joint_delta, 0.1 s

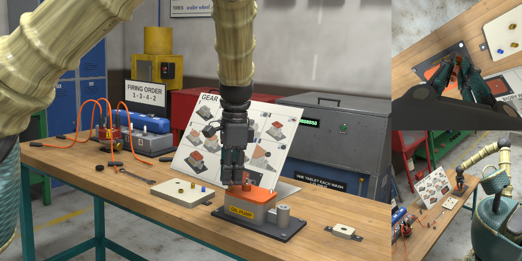R joints 151 39 14 120 -58 -51 73, 621 -333 111, 0 0 -100, 57 82 0, 16. Torso joints 544. Camera -68 -945 447, 66 72 -23, 74 -67 3

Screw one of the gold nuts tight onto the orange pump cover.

R483546543501454457249500
